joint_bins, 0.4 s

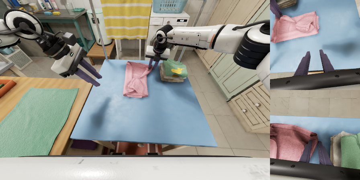R joints 98 14 -114 57 -81 61 51, 673 -121 817, 31 5 -95, -13 -99 -9, 22. L joints 106 60 -99 111 -72 70 -44, 451 182 912, 12 -38 -92, -99 2 -14, 35. Torso joints 267. Base. Head 0 52. Camera 144 0 1229, 62 0 -79, 0 -100 0

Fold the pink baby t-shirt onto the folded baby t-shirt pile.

128 128 128 128 128 128 128 26 128 128 128 128 128 128 128 69 128 128 128 128 128 128
